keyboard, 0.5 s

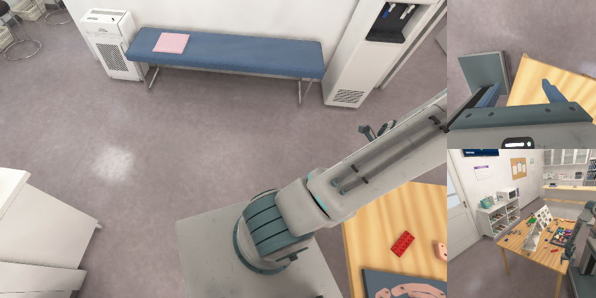R 458 696 334, 0 100 0, 97 0 26, 87. Base. Head -16 58. Camera 788, 0 85 53, 100 0 0

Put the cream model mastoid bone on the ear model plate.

> s1 B -19 0 0.5
